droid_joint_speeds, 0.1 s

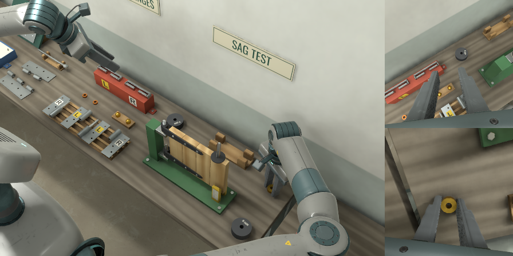R joints 90 43 -99 90 -90 81 -109, 659 -285 16, 0 0 -100, 40 92 0, 27. L joints 97 58 -62 128 89 -90 -134, 557 236 314, 52 -24 -82, -42 -91 0, 34. Torso joints 642. Base. Camera -53 -544 1196, 49 39 -78, 62 -79 -1

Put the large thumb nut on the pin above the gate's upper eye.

[0.21, 0.01, 0.09, 0.06, 0.15, 0.24, -0.05, 1.00, 0.00, 0.00, 0.00, 0.00, 0.00, 0.00, 0.00, 0.73, 0.000, 0.000, 0.000, 0.00]
